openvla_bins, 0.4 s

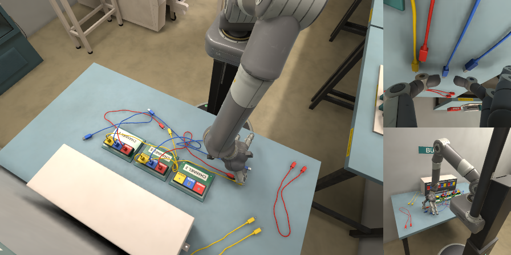R 217 154 843, 49 41 77, 13 -91 40, 27, tips 0 -26 158, 30 123 158, 0 24 160, -30 124 157. Base. Camera 839, 1 -49 -87

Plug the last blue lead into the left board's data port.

128 137 144 127 131 123 34 128 131 128 128 128 128 128 124 128 128 128 128 128 128 128
